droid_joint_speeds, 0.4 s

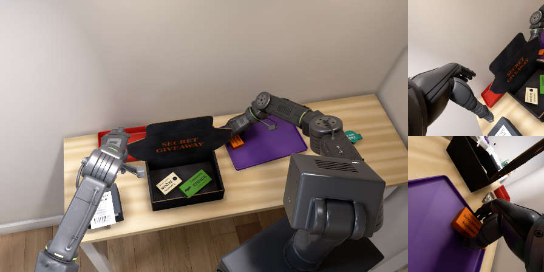R joints 60 37 -87 40 133 -56 -111, 583 -289 829, 18 2 -98, 9 100 4, 55, tips 13 6 105, 18 73 106, 3 74 105, -11 74 102, -22 73 92. L joints 65 55 -51 118 65 -67 25, 532 153 1164, 17 -11 -98, -82 53 -21, 81, tips 13 10 103, 18 -89 104, 3 -90 105, -11 -90 102, -24 -88 86. Torso joints 814. Base. Camera -7 291 2054, 45 -33 -83, -54 -84 4

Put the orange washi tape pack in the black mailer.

[0.00, 0.00, 0.00, 0.00, 0.00, 0.00, 0.00, 0.52, 0.000, 0.026, 0.000, 0.000, -0.024, 0.000, 0.000, -0.028, 0.000, 0.000, -0.027, 0.000, -0.001, -0.027, 0.003, 0.00, 0.00, 0.00, 0.00, 0.00, 0.00, 0.00, 0.00, 0.000, 0.000, 0.000, 0.000, 0.000, 0.000, 0.000, 0.000, 0.000, 0.000, 0.000, 0.000, 0.000, 0.000, 0.000, 0.000, 0.000, 0.000, 0.000]
